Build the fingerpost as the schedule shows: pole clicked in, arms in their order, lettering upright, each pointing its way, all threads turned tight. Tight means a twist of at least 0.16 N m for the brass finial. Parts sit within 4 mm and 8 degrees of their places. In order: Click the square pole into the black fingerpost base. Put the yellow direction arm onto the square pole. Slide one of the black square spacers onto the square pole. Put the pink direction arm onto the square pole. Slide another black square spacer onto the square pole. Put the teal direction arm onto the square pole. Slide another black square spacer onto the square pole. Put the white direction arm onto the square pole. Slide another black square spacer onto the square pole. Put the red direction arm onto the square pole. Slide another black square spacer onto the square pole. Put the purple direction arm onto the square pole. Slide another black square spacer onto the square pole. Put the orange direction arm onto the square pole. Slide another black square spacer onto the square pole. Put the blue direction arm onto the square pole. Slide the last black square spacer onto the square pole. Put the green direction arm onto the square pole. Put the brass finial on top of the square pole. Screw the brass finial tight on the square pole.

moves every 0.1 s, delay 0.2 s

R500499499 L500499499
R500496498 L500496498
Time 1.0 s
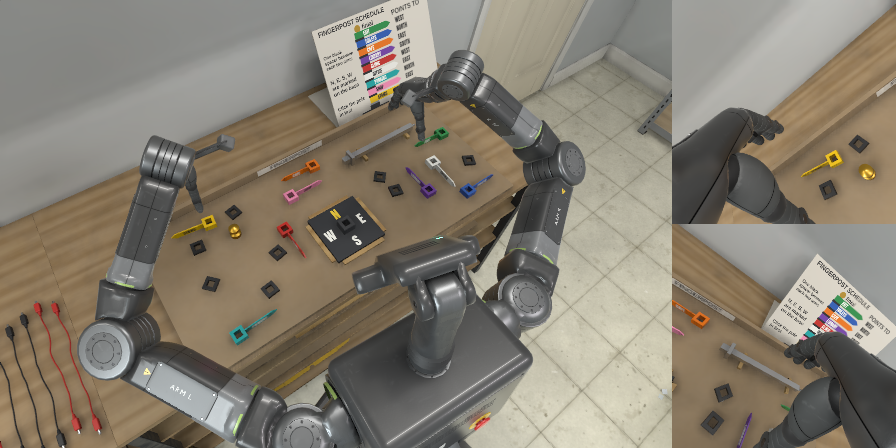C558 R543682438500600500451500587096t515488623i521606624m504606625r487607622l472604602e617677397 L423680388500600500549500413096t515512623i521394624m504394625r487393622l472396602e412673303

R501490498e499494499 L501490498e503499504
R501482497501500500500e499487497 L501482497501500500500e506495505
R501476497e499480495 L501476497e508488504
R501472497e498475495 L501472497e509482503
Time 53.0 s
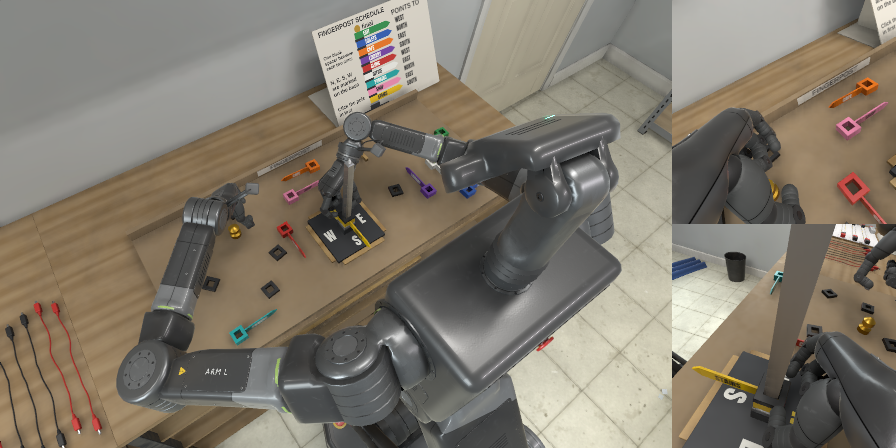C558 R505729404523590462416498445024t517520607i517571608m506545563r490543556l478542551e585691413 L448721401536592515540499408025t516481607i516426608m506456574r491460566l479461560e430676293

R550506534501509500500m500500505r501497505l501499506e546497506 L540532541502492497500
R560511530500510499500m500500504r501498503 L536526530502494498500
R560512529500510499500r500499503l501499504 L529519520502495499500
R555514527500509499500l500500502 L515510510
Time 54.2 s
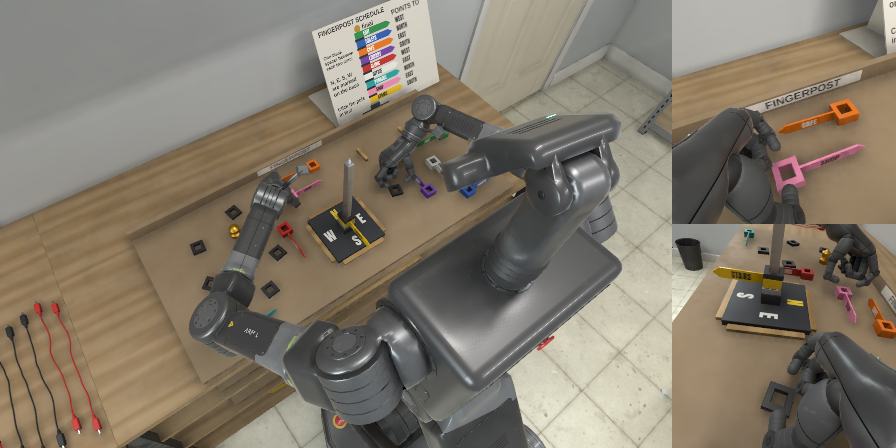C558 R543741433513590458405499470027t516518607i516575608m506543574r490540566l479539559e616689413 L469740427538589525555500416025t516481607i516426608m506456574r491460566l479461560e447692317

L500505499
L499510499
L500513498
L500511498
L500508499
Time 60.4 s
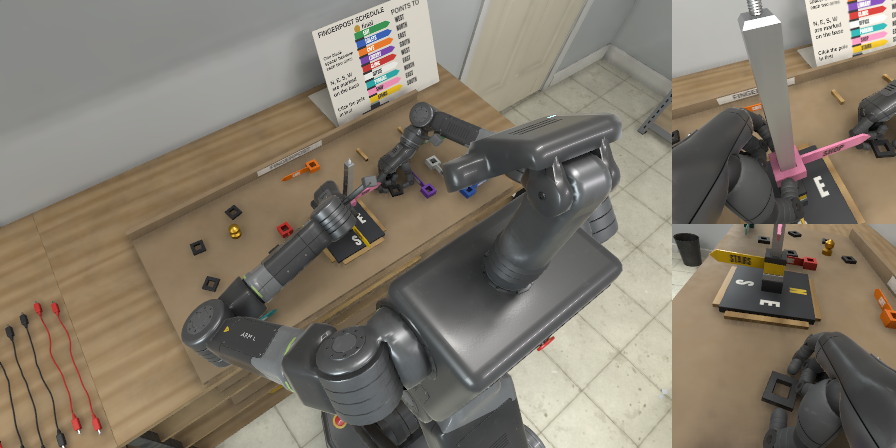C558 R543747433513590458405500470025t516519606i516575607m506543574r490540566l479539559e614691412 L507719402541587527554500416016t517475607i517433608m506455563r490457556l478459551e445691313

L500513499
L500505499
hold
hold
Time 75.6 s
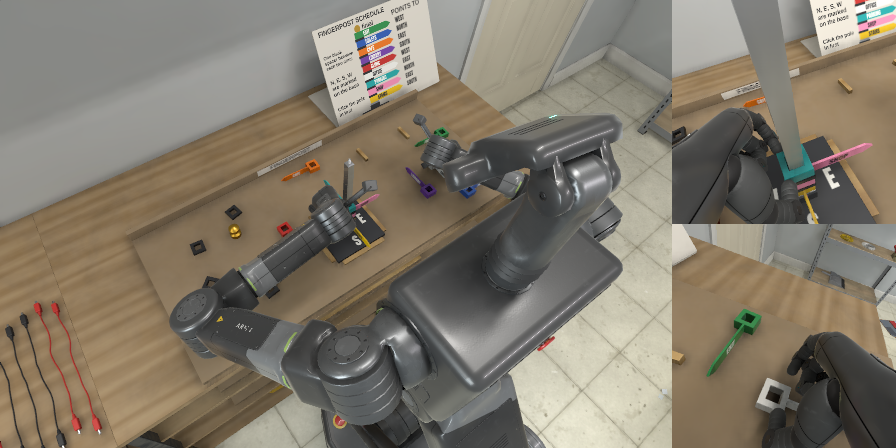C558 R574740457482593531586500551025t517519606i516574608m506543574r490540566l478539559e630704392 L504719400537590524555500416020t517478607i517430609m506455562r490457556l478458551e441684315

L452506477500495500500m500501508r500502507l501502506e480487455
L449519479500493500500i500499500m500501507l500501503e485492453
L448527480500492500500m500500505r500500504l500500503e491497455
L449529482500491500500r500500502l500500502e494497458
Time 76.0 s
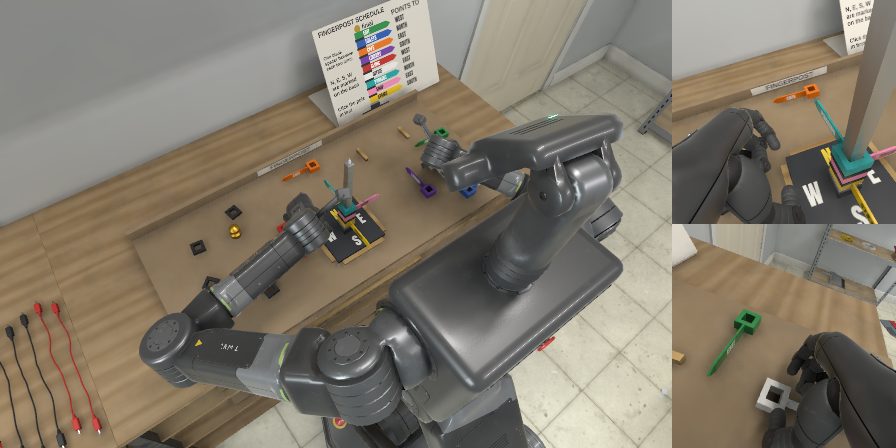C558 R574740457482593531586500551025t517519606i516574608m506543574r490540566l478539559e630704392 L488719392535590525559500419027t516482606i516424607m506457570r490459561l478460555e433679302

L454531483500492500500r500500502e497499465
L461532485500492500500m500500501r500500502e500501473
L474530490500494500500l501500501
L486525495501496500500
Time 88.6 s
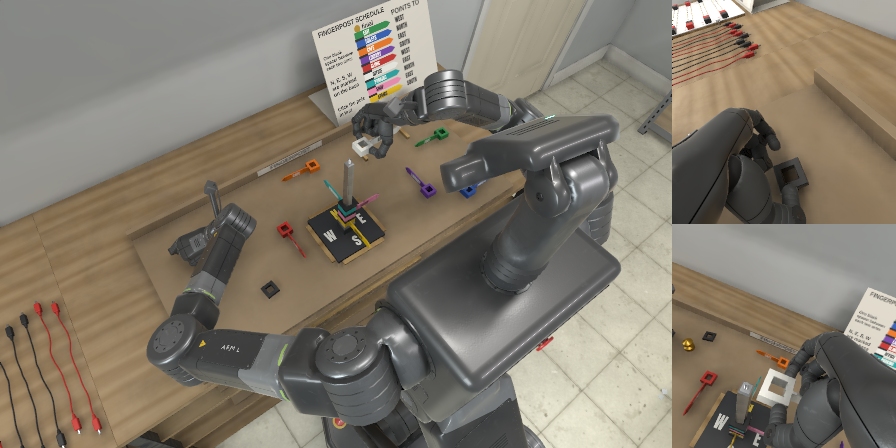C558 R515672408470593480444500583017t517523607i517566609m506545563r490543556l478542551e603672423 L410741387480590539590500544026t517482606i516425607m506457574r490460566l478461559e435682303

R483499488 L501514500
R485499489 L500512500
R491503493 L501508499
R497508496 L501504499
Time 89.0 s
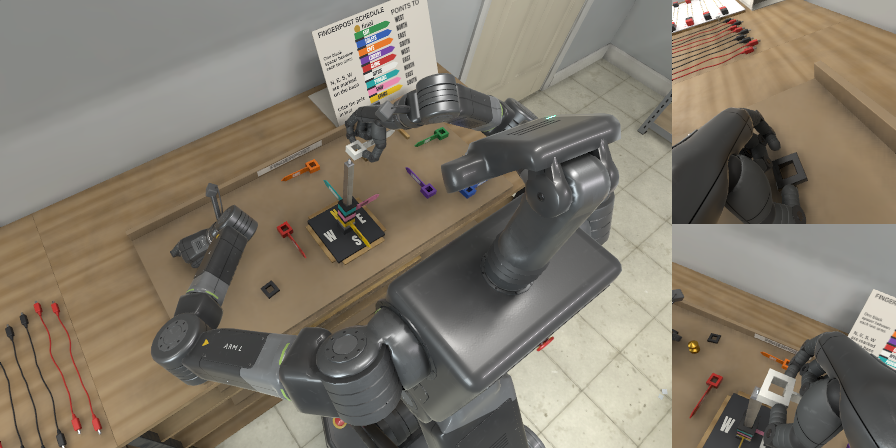C558 R511672405470593480444500583017t517523607i517566609m506545563r490543556l478542551e597673424 L410744387480590539589500545026t517482606i516425607m506457574r490460566l478461559e437684304

R501511498
R502511499
R501512500
R501513500
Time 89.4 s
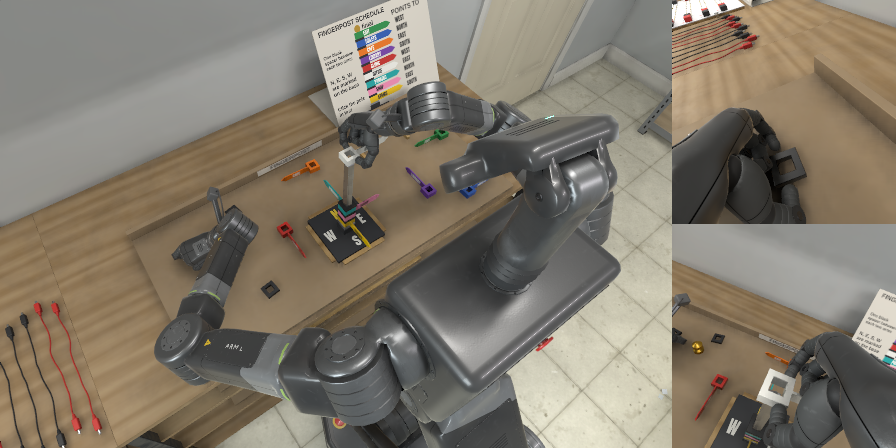C558 R508675403470593480444500583017t517523607i517566609m506545563r490543556l478542551e595674423 L410747387480590539589500545026t517482606i516425607m506457574r490460566l478461559e437685304

R501517499
R501523499 Li500499500
R501532499
R501539500
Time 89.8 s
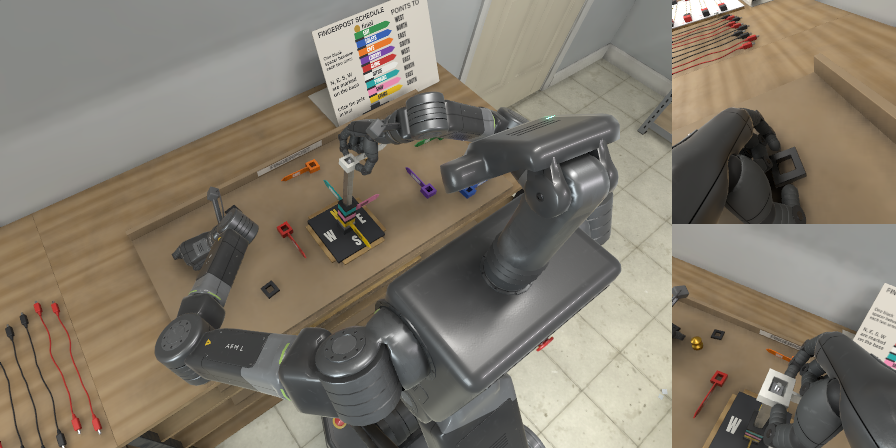C558 R508681403470593480444500583017t517523607i517566609m506545563r490543556l478542551e598678421 L410747387480590539589500545026t517482606i516425607m506457574r490460566l478461559e437685304

R501544500 Li500500501
R501545499e519518487 Li500500501
R501542499t499505497i502491496
R501538499t499504497
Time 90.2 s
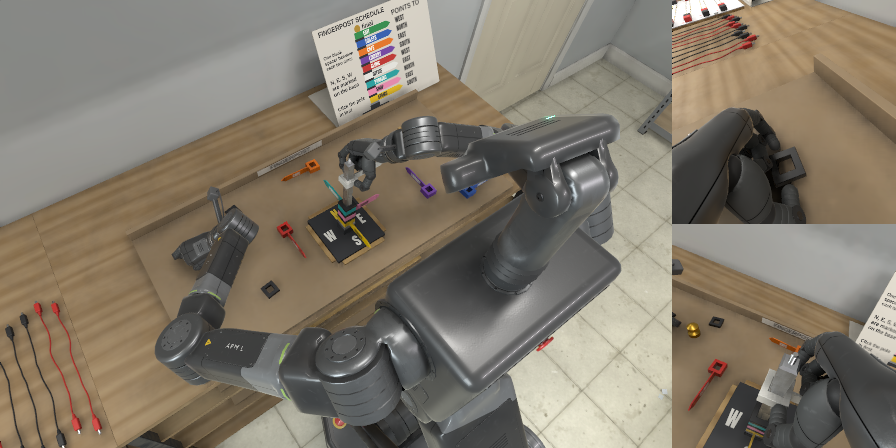C558 R508697403470593480444500583017t517523607i517565609m506545563r490543556l478542551e604686417 L410747387480590539589500545026t517482606i516424607m506457574r490460566l478461559e437685304

R501528499i502492497
R501518499i501492497
R501508499
Rt499503498
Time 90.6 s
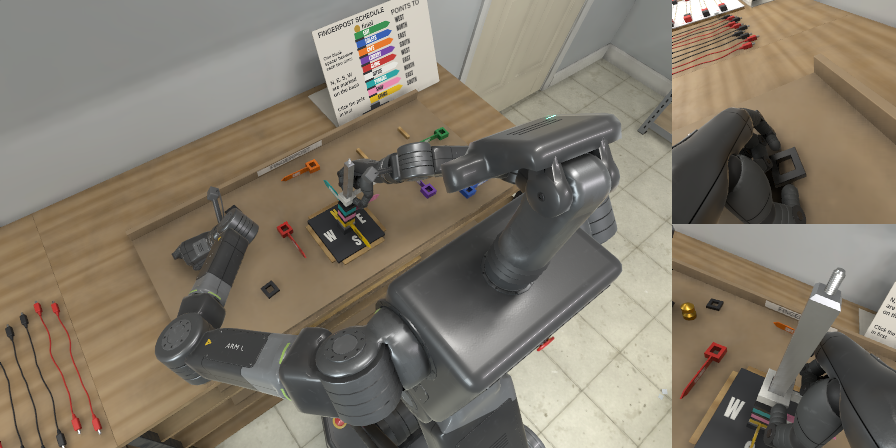C558 R508713403470593480444500583017t517523607i518566609m506545563r490543556l478542551e610692412 L410747387480590539589500545026t517482606i516425608m506457574r490460566l478461559e437685304

hold
hold
hold
R500498500t499502498i501494497 L501500499t500498500i500503500
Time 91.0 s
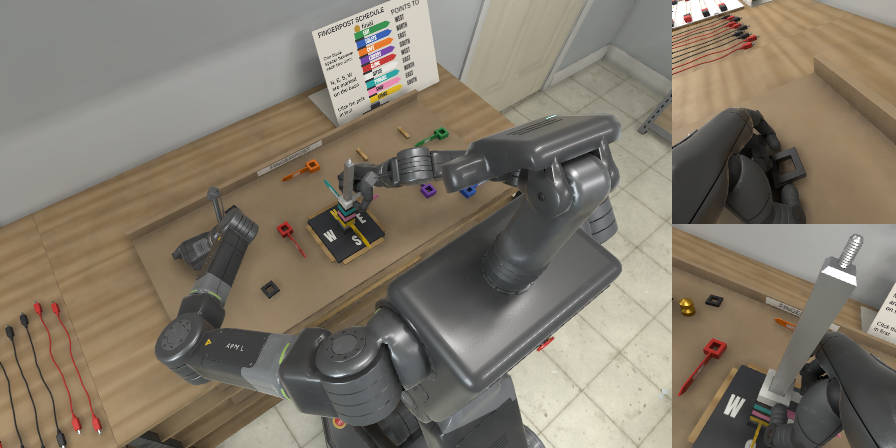C558 R508715403470593480444500583017t517523607i517566609m506545563r490543556l478542551e611693412 L410747387480590539589500545026t517482606i516425608m506457574r490460566l478461559e437685304

Rt500501499i500498499 Lt500496500i500505500
Rt500499500i500501500 L501501499
R502497500t500499500 Lt500497500i500505500
R508490504t500498500i500502500 L501500500t500498500i500505500
R517483511500501500500t500497500i500502500 Li501505500
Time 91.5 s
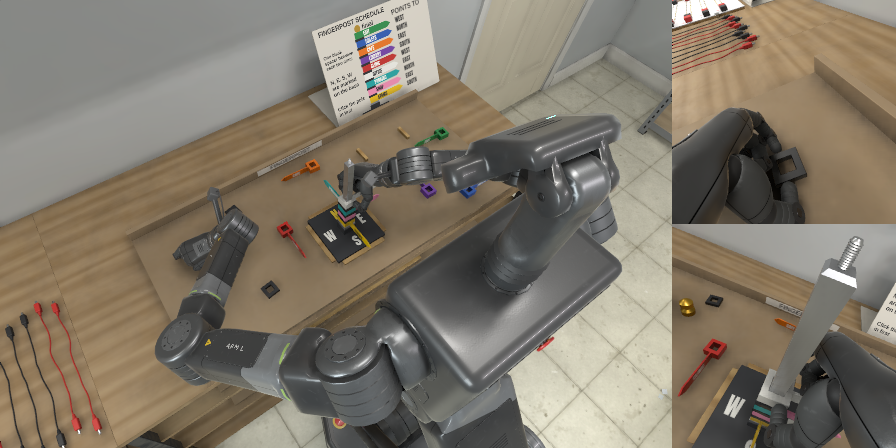C558 R508715403470593480444500583018t517523607i517567609m506545563r490543556l478542551e611693412 L410747387480590539589500545021t517479606i517429608m506457574r490460566l478461559e437685304

R532485520500506500500t499494500i499507499m500500502r500499501l500499501 Lt500497500i500502500
R545492527500514501500i499508499m500499505r500499502l500500503e545481498 Li501503499m500500499r500500499
R553503531500524501500t500499499i499506499m500498507r500498506l500499504 Lt500492498i501507497m500500497r500500497l501500498
R555510532499532501500m500499507r500499504l501498506 L500498499t501489497i502511495
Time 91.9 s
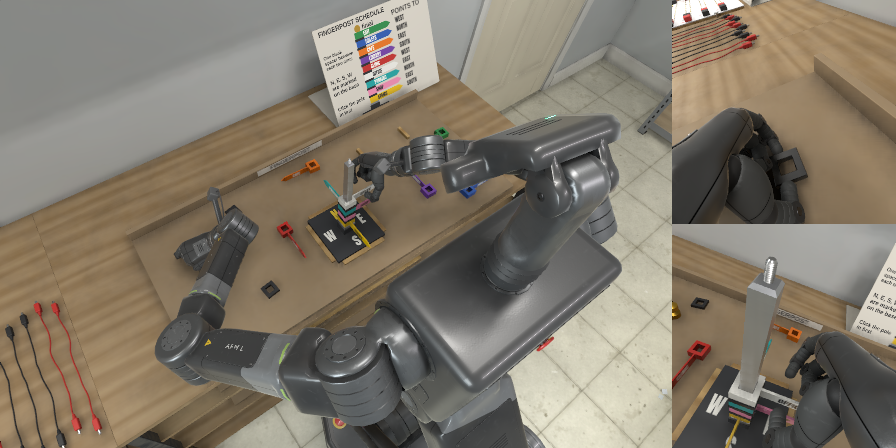C558 R517710409469593482449500586025t516518607i517572609m506545564r490543556l478542551e617689413 L411747387480590539589500545018t517478606i517432608m506457574r490460566l478461559e437685304

R555515531499537501500m500500506r500499507 L500487499m500500497r500500497l501499497
R555516531500538501500l500499502 L504474500500502500500t500492498i501509497m500500497r500500497e493488496
R555517530500538501500r500499504l500500502 L517462502500509500500t500495498i501506498m500500497r500500497l501500498e489483491
R556517531500538501500m500500501 L532457503500517500500m500500497r500500497l500500498e488482487
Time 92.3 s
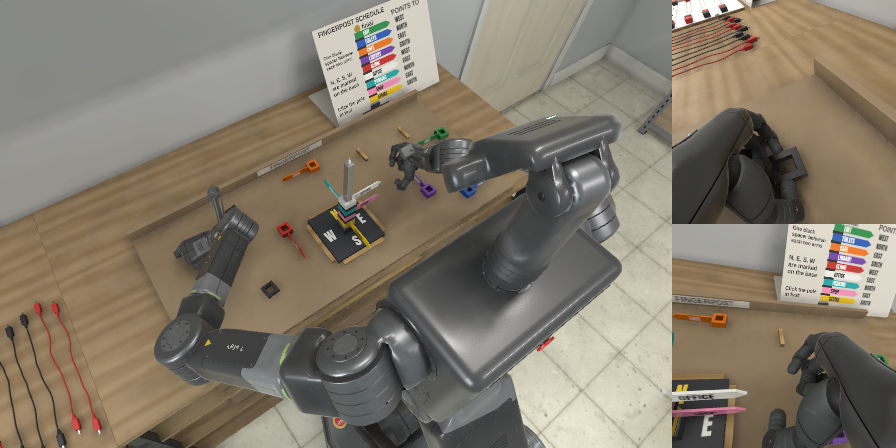C558 R539714423462592497492500600027t516518606i516576608m506543572r490541563l479540558e636684408 L411744387480590539589500545017t517476607i517432607m506457571r490460563l479460557e437685304

R556517531501539501500 L543454503500522500500t500495498i501507498m500500497r500500497l500500498e489483486
R554516531501539501500 L547453504500524500500t500494498i501508497m500500497l500500498e490483489
R554517531501538501500l501499501 L548453505500525500500t500492497i501510496m500500497r500499497l500499498e491483493
R554518532501538500500 L548454505500525500500t501491497i502511496m500500497l500499498e492483497
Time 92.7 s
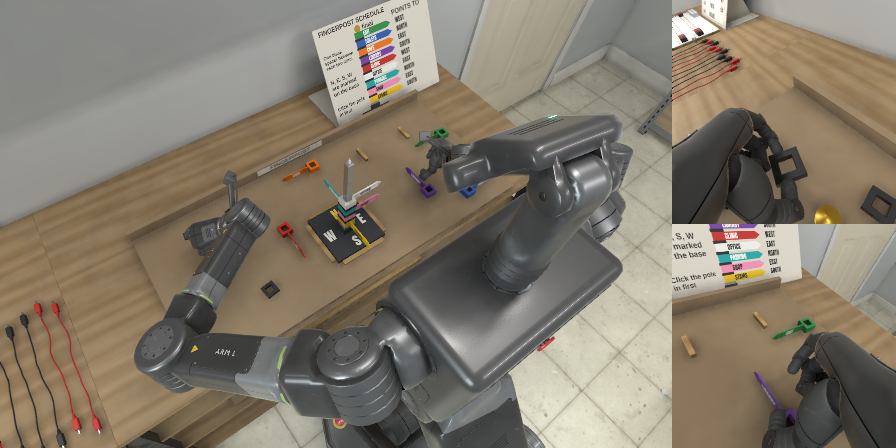C558 R562721436464591518544500590027t516518606i516576608m506544574r490540566l478540559e647680402 L425727389490590543597500522017t517476607i517432608m506456567r490460559l479460554e433678299

R554517532501539500500 L548454505500525500500t501490496i502512495m500499498e493481500
R551517531501538500500 L549454506500525499500t501489496i502513495m500499498r499499499l500499499
R548520530501537500500 L549453506500526499500m500499499l500499499
R542524526501534500500e490514500 L549453506500526500500r500498499
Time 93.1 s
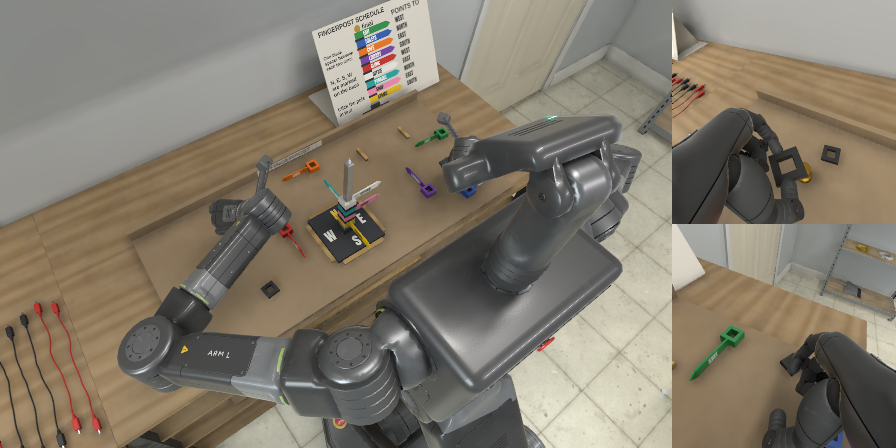C558 R585728450477591535584500555027t516518606i516576608m506544574r490540566l479539560e650680399 L445708391505590544599501487017t517476607i517432608m506456564r490459557l478459552e429671298

R529526517501528500500e487516501 L548453506500526500500
R516524510501520500500 L549453506500525499500
R506516504501510499500 L549454506500525499500
L550456506500525500500
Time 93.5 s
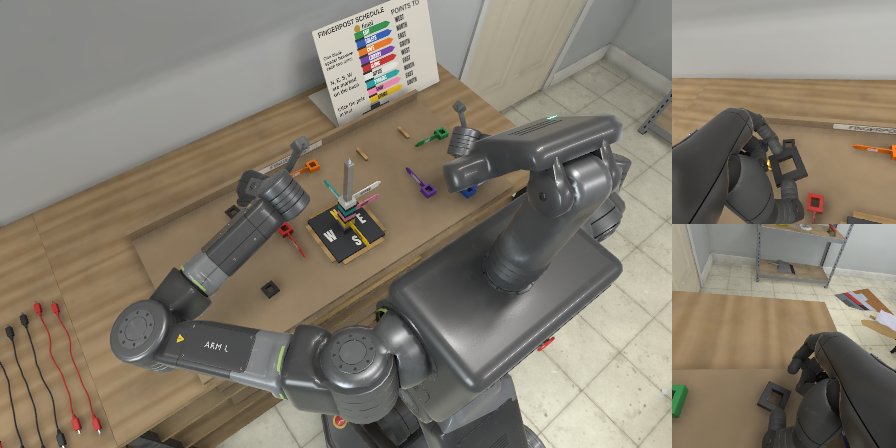C558 R601738460493590543599501514027t516518606i516576608m506544574r490540566l479539560e647685399 L466689393520590539588501453017t517476607i517432608m506455563r490457556l478458551e428664302

L552464506500524500500e507481529
R499498499500500500500 L553475506500523499500e510485529
L545490505500517499500t500490496i502511495
R499499499 L533500503500511499500t500491497i502510496
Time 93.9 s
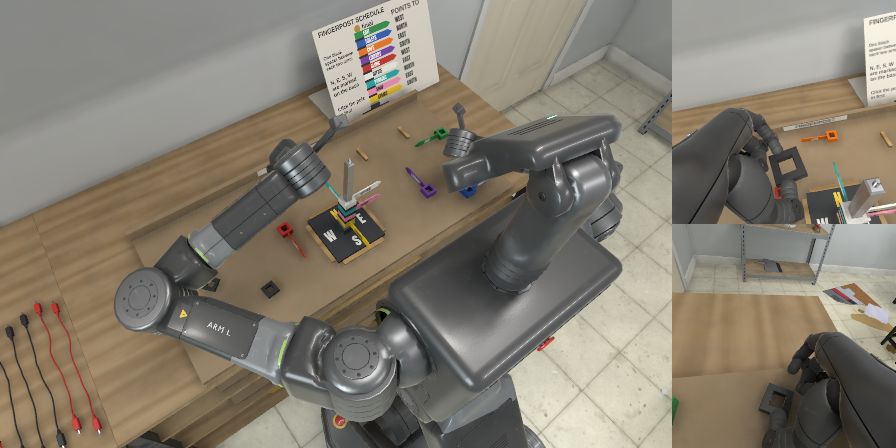C558 R602741460497590544600500508027t516518606i516576608m506544574r490540566l479539560e644688399 L488673395532590529567501426017t517476607i517432608m506455563r490457556l478458551e430656313

L518503501500506500500t500492497i501509496
L506501499t500495498i501506498
hold
Lr499499500
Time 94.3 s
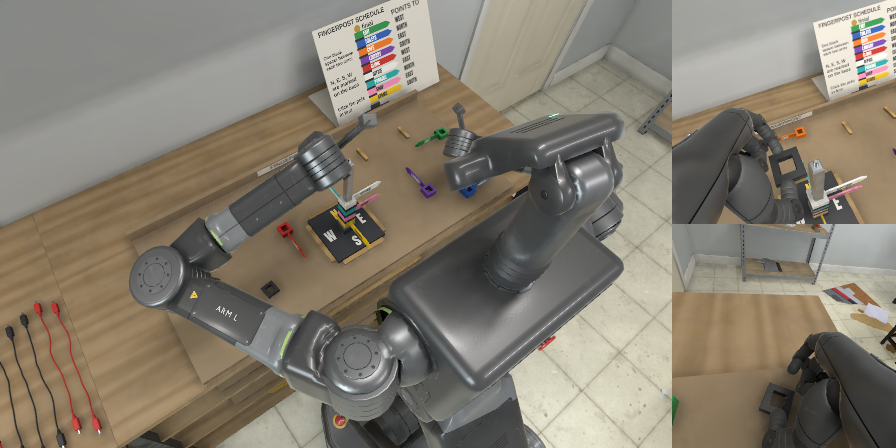C558 R602741461497590543600500508027t516518606i516576608m506544574r490540566l479539560e644688399 L500673397536590524556500417017t517476607i517432608m506455563r490457556l478458551e434655322

hold
hold
L507499505501499499500
L514500509501499498500
L516500510
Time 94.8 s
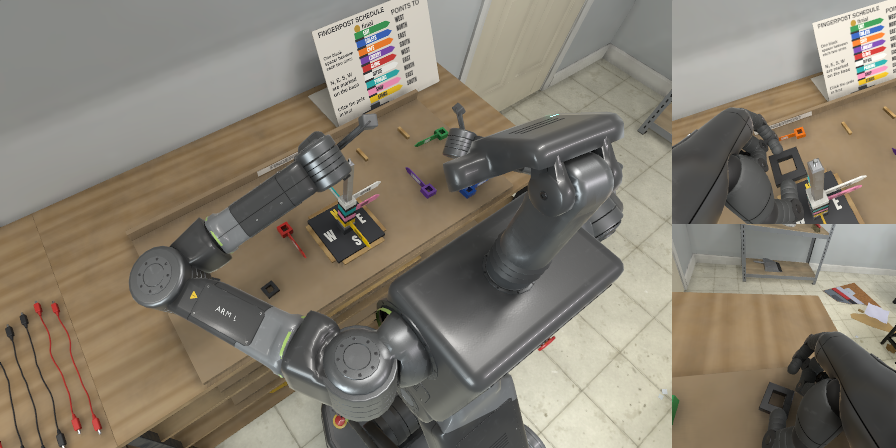C558 R602741460496590543600500508027t516518606i516576608m506544574r490540566l479539560e644688399 L500673397536590524556500417017t517476607i517432608m506455563r490457556l478458551e434655322

L513501509500499499500
L509504505
L504509501
L500511499
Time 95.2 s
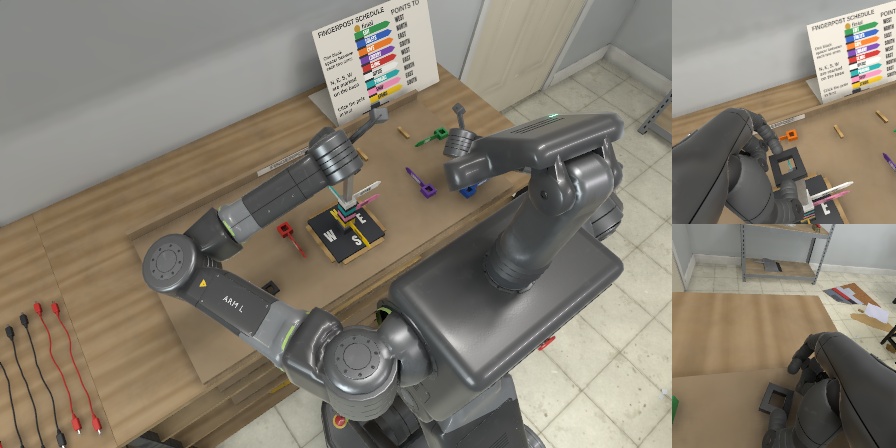C558 R602741461497590543600500508027t516518606i516576608m506544574r490540566l479539560e644688399 L506673401537589525557499418017t517476607i517432608m506455563r490457556l478458551e438656328

L499511499
L499512499
L500513499e498505497
L500519499
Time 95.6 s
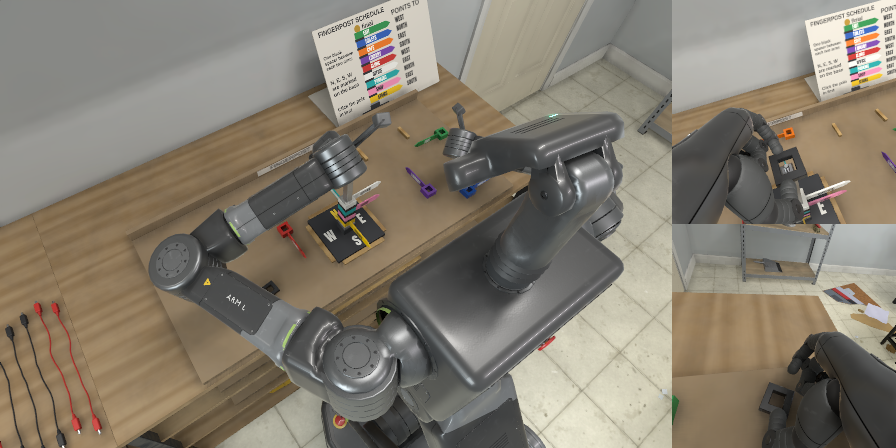C558 R602741460497590543600500508027t516518606i516576608m506544574r490540566l479539560e644688399 L507678402538589525557499418017t517476607i517432608m506455563r490457556l478458551e439659328

L500529499t500494498i501508497
L499539499t501496498i501506498
L499548499
L500550499e502527488
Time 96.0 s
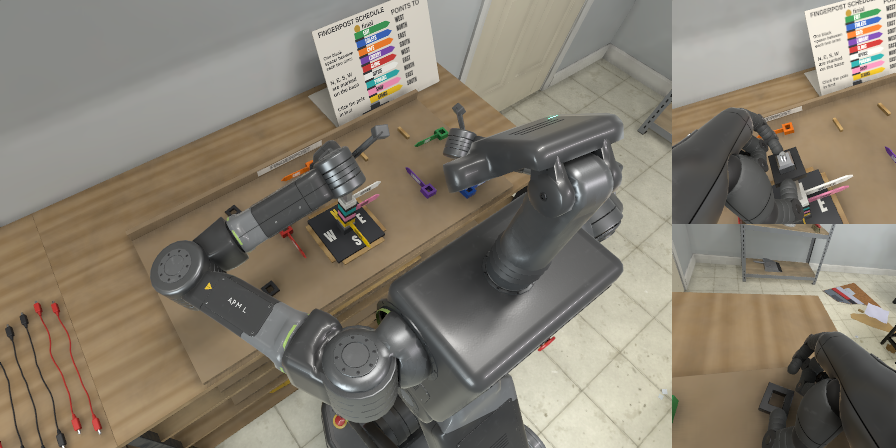C558 R602741460497590543600500508027t516518606i516576608m506544574r490540566l479539560e644688399 L507686402537589525557499418017t517476607i517432608m506455563r490457556l478458551e438663327

L500546499t500495498i501507498
L500534500i501506498
L500522499
L500510499
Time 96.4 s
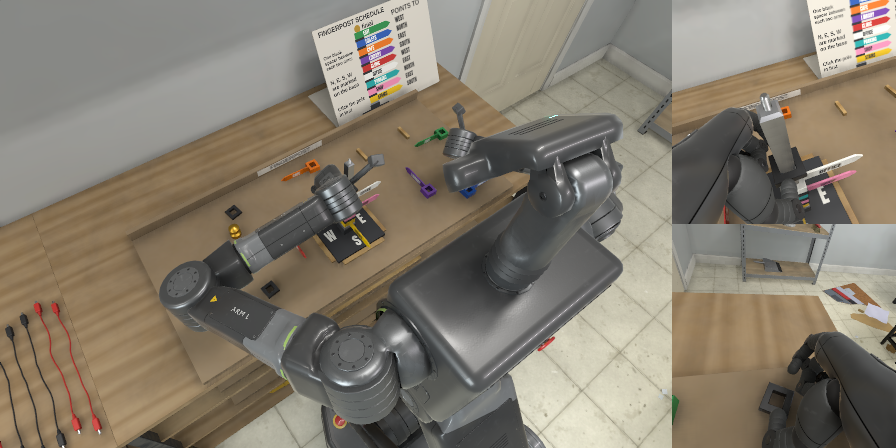C558 R602741460497590543600500508027t516518606i516576608m506544574r490540566l479539560e644688399 L507705402538589525557499418017t517476607i517432608m506455563r490457556l478458551e439674322

hold
hold
Lt501495498i501507497
Lt501496498
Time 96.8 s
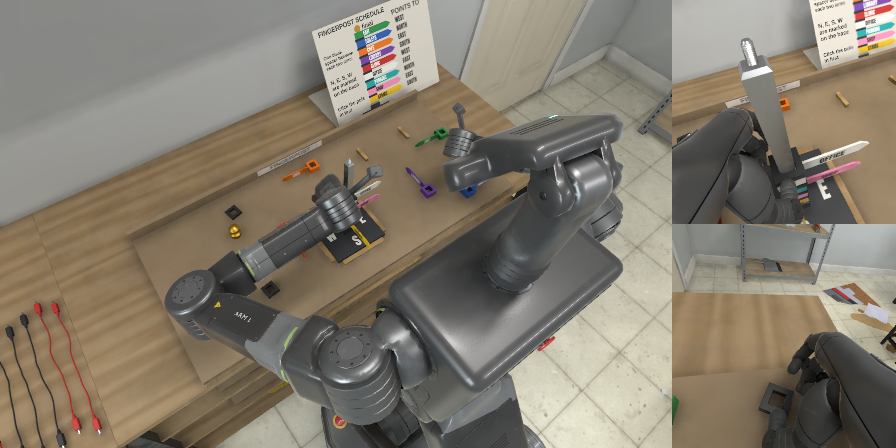C558 R602741460497590543600500508027t516518606i516576608m506544574r490540566l479539560e644688399 L507711402537589525557499418017t517476607i517432608m506455563r490457556l478458551e440677321

L500499499500501500500t500498499i500503499
L500498499t499500500i500500501
Lt500501500i500499500
Lt500502500i500499500
L496495497t500503500i500498499
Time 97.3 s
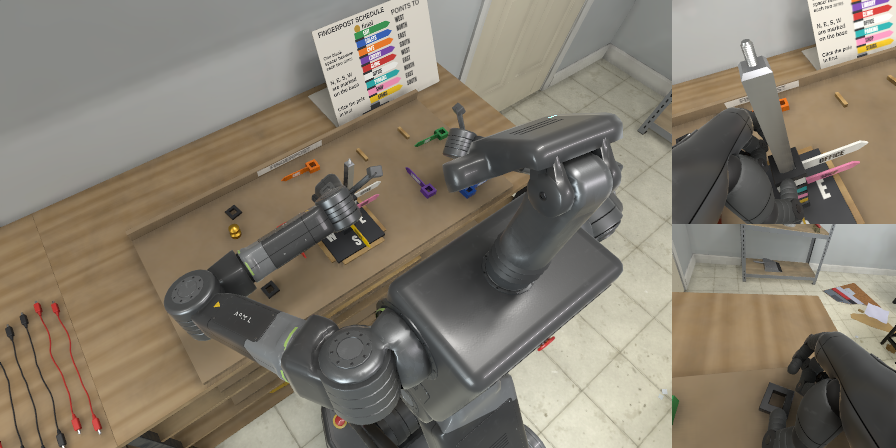C558 R602741460497590543600500508027t516518606i516576608m506544574r490540566l479539560e644688399 L507711401538589525556499417018t516476607i517431609m506455563r490457556l478458551e440677321

L489487493t500503500i500498499
L476486488t500504500i500495500m500501504r500502503l501502502
L463493484t500502500i500496500m500502507r500501503l501503503e479486467
L454509487i500498500m500501509r500502506l500502505
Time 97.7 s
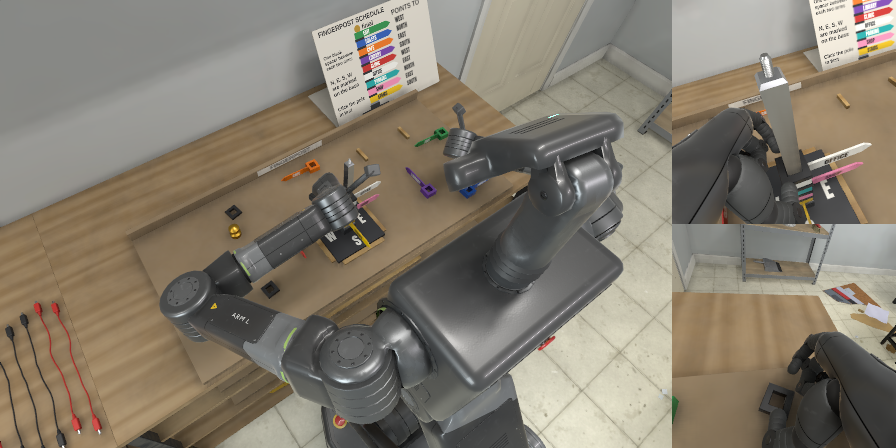C558 R602741461497590543600500508027t516518606i516576608m506544574r490540566l479539560e644688399 L504708400538589525556499417023t516480607i517428608m506455563r490457556l478458551e439676319

L451525495500500501500l500501504
L452538502m500499504
L452542505499500501500m500500502r500500502l501500502
L455542505m500500502r500500502l501500502e498504482
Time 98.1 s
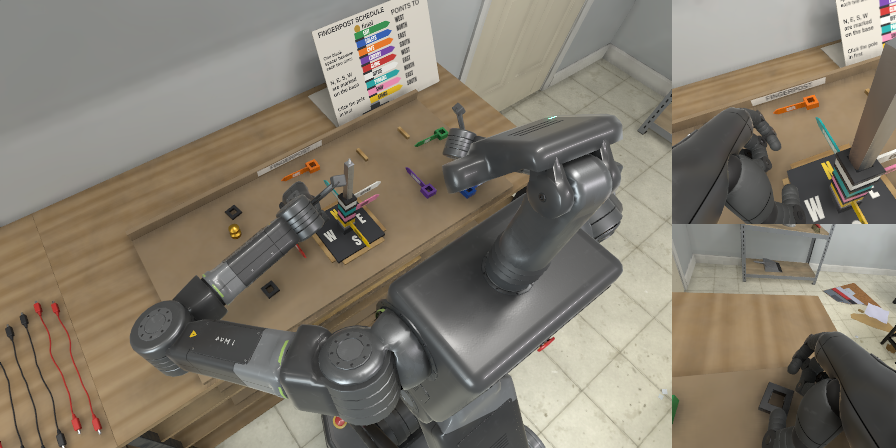C558 R601740460497590544600500508027t516518606i516576608m506544574r490540566l479539560e644688399 L486714397537590525556500417025t517481607i517425608m506457572r490459562l478461556e431673305

L459543504500500501500r500500502e500505488
L469540502r500500502l500500502e502507494
L481534501500499501500
L492523500
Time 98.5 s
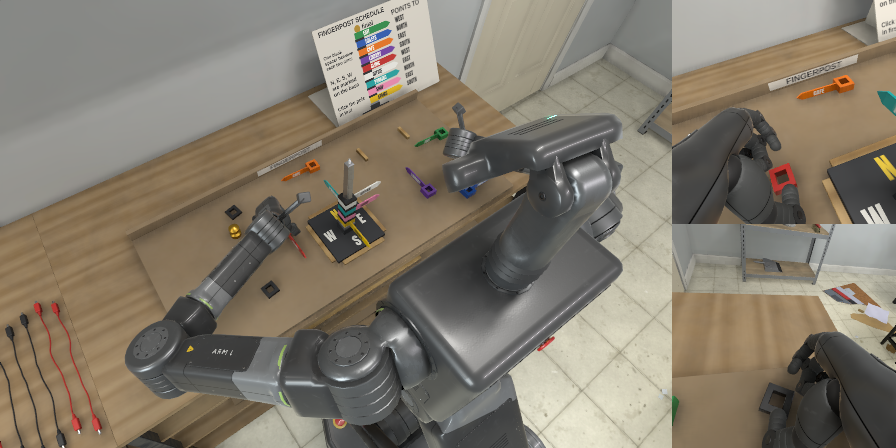C558 R602741460497590543600500508027t516518606i516576608m506544574r490540566l479539560e644688399 L469732399536590524556499417025t517481607i517425608m506457574r490459564l479461558e431675297

L498511500r500501501
hold
hold
hold
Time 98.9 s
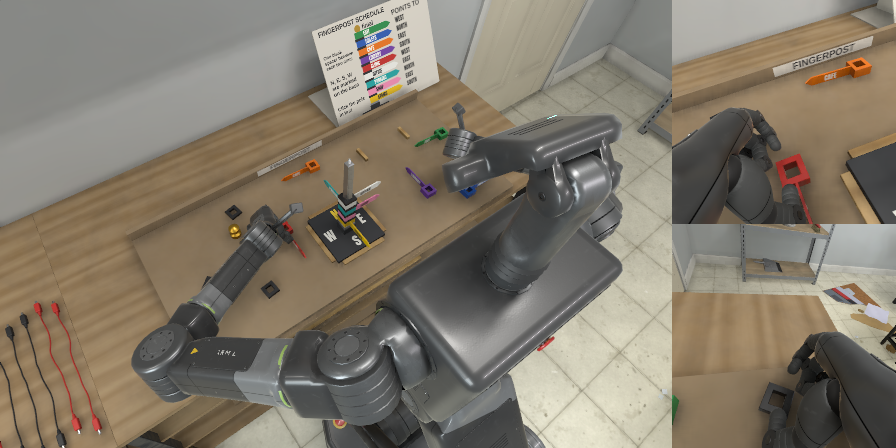C558 R602741460497590543600500508027t516518606i516576608m506544574r490540566l479539560e644688399 L465740399535590524557500418025t517481607i517425608m506457574r490459566l478461560e432678296

L500504499
L500510499500500501500
L499513499
L499511499
L500508499
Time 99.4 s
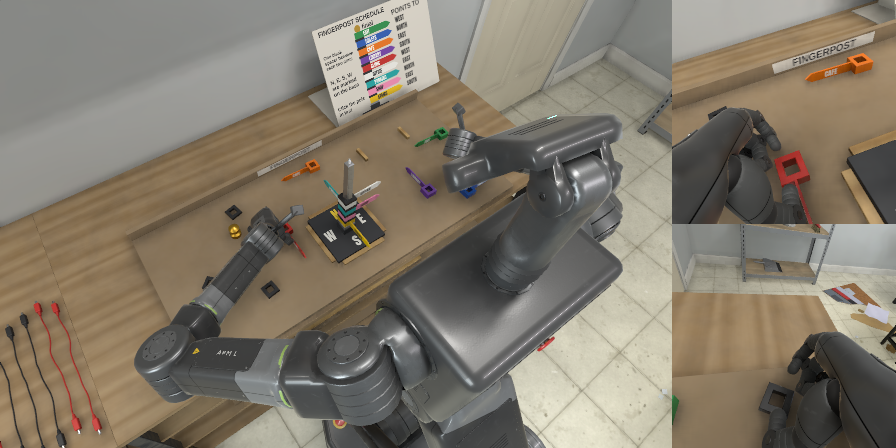C558 R602741460497590543600500508027t516518606i516576608m506544574r490540566l479539560e644688399 L465743399535591524557500418025t517481607i517425608m506457574r490460566l478461560e432679296

L500504499
hold
hold
L500500499t500498500i500503500
